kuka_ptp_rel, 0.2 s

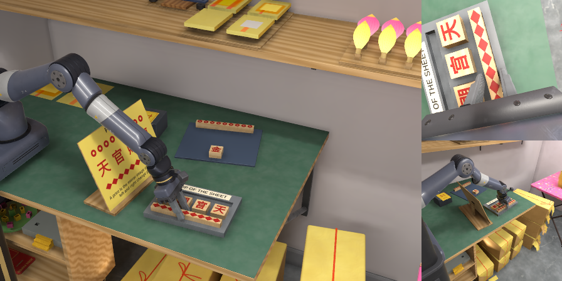R joints 92 73 47 5 36 -10, 41 -709 39, 3 -41 -91, -100 -8 0, 30. Torso joints 528. Base. Camera -1033 -1312 1109, 76 36 -55, 43 -90 0

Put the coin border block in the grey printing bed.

PTP_REL {A1 0.05, A2 -1.21, A3 0.42, A4 -0.05, A5 0.79, A6 0.03}
